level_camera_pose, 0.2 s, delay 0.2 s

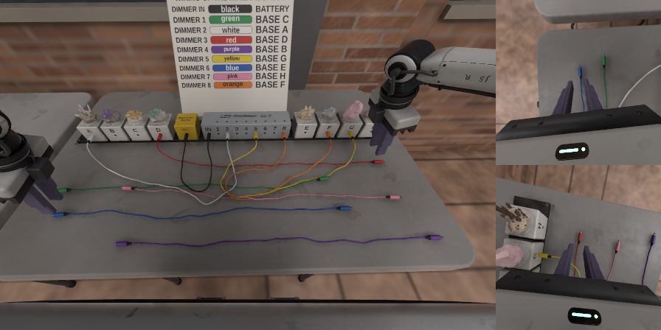R 389 426 395, 29 96 2, 6 0 -100, 26. L -473 424 209, -29 95 -5, -14 1 99, 26. Base. Head 0 53. Camera 506, 0 79 61, 100 0 0
R597606349529596502506500400026 L382606302471595495486501599026 B500500500 E500500

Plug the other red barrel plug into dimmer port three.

R600609349529596501505500400026 E501500
